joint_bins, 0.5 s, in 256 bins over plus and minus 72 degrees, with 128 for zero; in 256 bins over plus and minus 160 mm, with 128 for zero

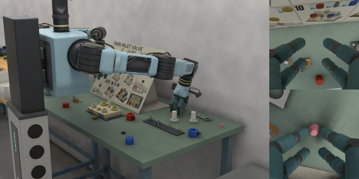R joints 80 16 -92 53 -81 79 4, 566 -81 795, -13 21 -97, -86 -51 0, 13, tips 19 -14 131, 19 15 131, -19 15 131, -19 -15 131. L joints 104 86 -102 129 -88 91 -47, 362 322 907, 0 0 -100, 0 -100 0, 26, tips 19 21 131, 19 -21 131, -19 -21 131, -19 21 131. Torso joints 628. Base. Camera -436 -1393 1354, 49 83 -27, 86 -51 -1

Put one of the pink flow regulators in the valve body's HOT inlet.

128 128 128 128 128 128 128 25 128 127 128 128 129 128 128 124 128 128 132 128 128 128 128 128 128 128 128 59 128 128 128 128 128 128 128 128 128 128 128 128 128 128 128 128
